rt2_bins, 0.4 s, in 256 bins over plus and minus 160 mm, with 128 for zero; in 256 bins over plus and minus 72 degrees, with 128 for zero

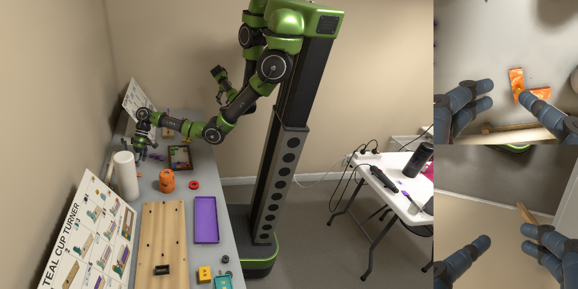R 162 -531 968, 0 0 -100, 91 42 0, 34, tips 0 -26 145, 12 25 146, -12 25 146. L 622 101 923, 11 -4 -99, 16 99 -2, 29, tips 0 23 145, 12 -22 146, -12 -22 147. Base. Camera 346 1076 1726, -8 -82 -57, -100 5 8

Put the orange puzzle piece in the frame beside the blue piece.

0 128 128 128 128 128 128 186 128 128 128 128 128 128 128 128 128 154 138 115 130 135 87 197 128 128 128 128 128 128 128 128 128 128 128 128
